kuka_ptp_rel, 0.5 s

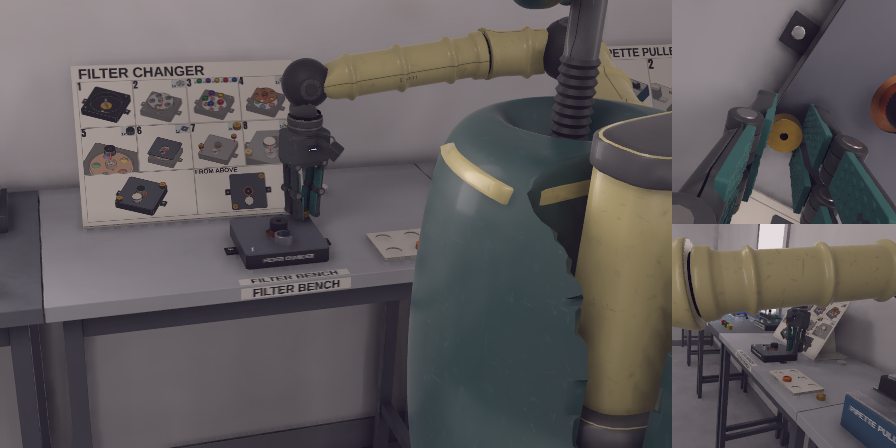R joints 103 33 78 107 99 82 -110, 698 -37 53, 0 0 -100, -2 100 0, 22. Torso joints 480. Base. Camera -641 756 717, 76 -50 -41, -53 -85 4

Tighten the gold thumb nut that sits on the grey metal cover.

PTP_REL {A1 2.27, A2 -0.57, A3 -2.72, A4 -0.10, A5 1.54, A6 -1.72, A7 50.17}
GRIP(18.6)
